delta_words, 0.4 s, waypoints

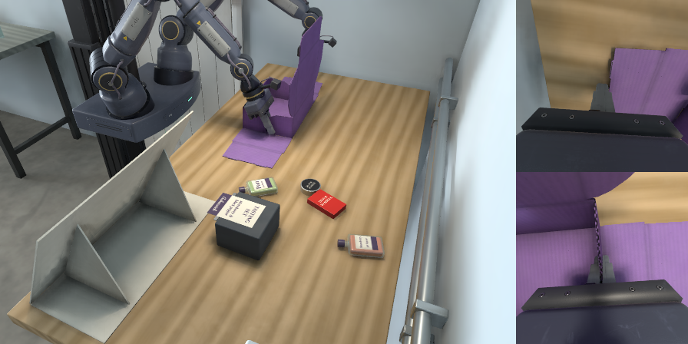R 46 668 1062, 42 89 -16, -37 0 -93, 2. L 203 659 1467, 0 100 2, -37 2 -93, 0. Base. Camera 1459, 0 62 78, 100 0 0

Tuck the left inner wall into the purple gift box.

R left 2 down 13 near 2 tipaway 0 close 2 L right 1 down 20 away 2 tipaway 1 tipright 1 B500500500
